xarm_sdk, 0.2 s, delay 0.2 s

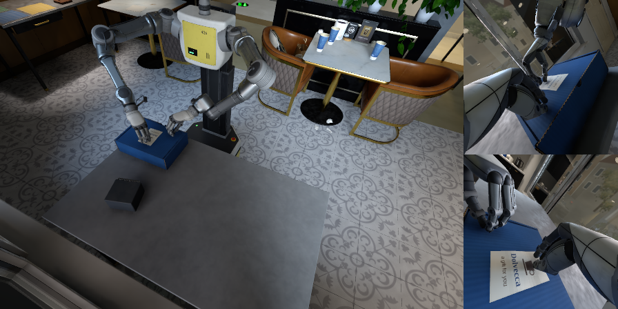R 707 13 105, 15 22 -97, 53 81 26, 4, tips 17 40 135, 25 60 136, 7 61 136, -11 61 131. L 598 96 100, 36 -24 -90, -76 50 -43, 0, tips 17 -44 134, 25 -60 136, 6 -60 135, -12 -61 131. Base. Camera 1280 700 947, -61 -23 -76, -42 91 6
right.set_servo_cartesian([707.4, 12.6, 104.5, 164.9, 0.3, 146.7])
right.set_gripper_position(36)
right.move_thumb(16.7, 39.6, 134.8)
right.move_index(24.9, 59.8, 135.6)
right.move_middle(6.6, 60.7, 135.5)
right.move_ring(-11.2, 61.2, 131.2)
left.set_servo_cartesian([598.3, 96.5, 100.2, -154.8, -0.1, -123.3])
left.set_gripper_position(0)
left.move_thumb(17.5, -43.8, 133.6)
left.move_index(24.6, -59.9, 135.7)
left.move_middle(6.0, -60.2, 135.5)
left.move_ring(-11.7, -61.1, 131.2)
base.move(0.0, 0.0, 0.0)

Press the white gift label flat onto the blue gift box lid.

right.set_servo_cartesian([672.9, 11.4, 97.8, 164.8, 0.0, 146.8])
right.set_gripper_position(105)
right.move_thumb(14.8, 31.3, 136.6)
right.move_middle(6.6, 60.1, 135.0)
right.move_ring(-11.3, 61.4, 131.2)
left.set_servo_cartesian([598.9, 96.1, 95.1, -154.8, -0.1, -123.3])
left.set_gripper_position(97)
left.move_thumb(15.5, -32.4, 135.7)
left.move_index(24.7, -60.0, 135.3)
left.move_middle(6.0, -60.5, 135.4)
left.move_ring(-11.7, -61.2, 131.2)
base.move(-0.1, 0.1, 0.0)
